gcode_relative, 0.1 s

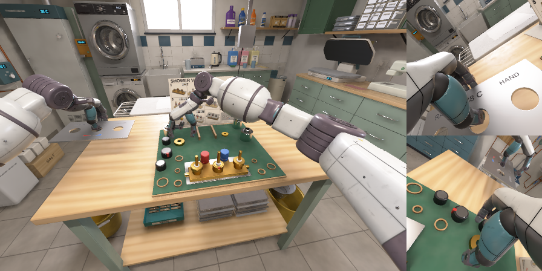R 844 -21 96, -1 1 -100, 5 100 1, 48, tips 21 12 153, 21 104 155, 8 55 93. L 924 345 142, 19 0 -98, -98 0 -19, 50, tips 22 -23 153, 30 -93 155, 6 -94 155. Base. Head -10 33. Camera 240 -15 479, 83 -14 -55, -17 -99 0

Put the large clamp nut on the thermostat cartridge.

T1 G91 G1 X11.8 Y2.1 Z-6.6 A-0.3 B0.3 C2.0 S48.1
T2 G91 G1 X0.0 Y0.0 Z0.0 A0.0 B0.0 C0.0 S35.1
